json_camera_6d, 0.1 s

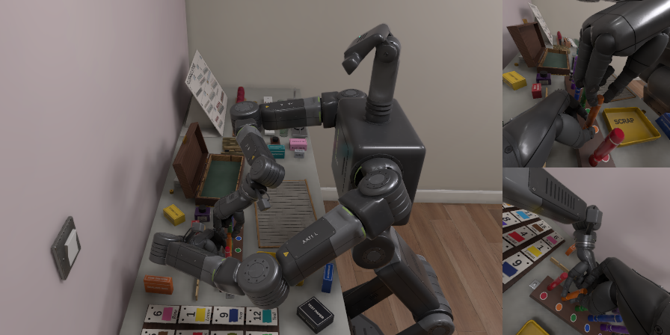R -64 187 1213, -1 83 56, -100 4 -8, 3, tips 15 33 124, 17 58 125, 6 45 76, -10 40 68, -21 40 61. L -67 251 1257, 73 57 37, -1 56 -83, 4, tips 15 -32 124, 16 -58 125, 7 -44 66, -10 -41 59, -22 -41 54. Base. Camera 980, 2 -83 -56
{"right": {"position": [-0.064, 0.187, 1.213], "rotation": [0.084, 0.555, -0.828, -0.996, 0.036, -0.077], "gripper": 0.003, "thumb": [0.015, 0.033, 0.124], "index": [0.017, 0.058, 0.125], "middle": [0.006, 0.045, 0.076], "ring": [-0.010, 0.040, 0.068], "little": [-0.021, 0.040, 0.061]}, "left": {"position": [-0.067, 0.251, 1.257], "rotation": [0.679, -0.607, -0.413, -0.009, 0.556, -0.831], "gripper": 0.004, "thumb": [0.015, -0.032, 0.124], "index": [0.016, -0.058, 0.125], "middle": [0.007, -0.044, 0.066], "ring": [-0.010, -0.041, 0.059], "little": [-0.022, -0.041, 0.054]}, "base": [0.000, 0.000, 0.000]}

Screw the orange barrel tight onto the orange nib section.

{"right": {"position": [-0.063, 0.187, 1.213], "rotation": [0.084, 0.555, -0.828, -0.996, 0.036, -0.077], "gripper": 0.000, "thumb": [0.016, 0.030, 0.124], "index": [0.016, 0.061, 0.125], "middle": [0.006, 0.045, 0.076], "ring": [-0.010, 0.040, 0.068], "little": [-0.021, 0.040, 0.061]}, "left": {"position": [-0.068, 0.251, 1.257], "rotation": [0.679, -0.607, -0.413, -0.008, 0.556, -0.831], "gripper": 0.000, "thumb": [0.016, -0.036, 0.123], "index": [0.016, -0.053, 0.123], "middle": [0.006, -0.044, 0.067], "ring": [-0.010, -0.041, 0.059], "little": [-0.021, -0.041, 0.054]}, "base": [0.000, 0.000, 0.000]}
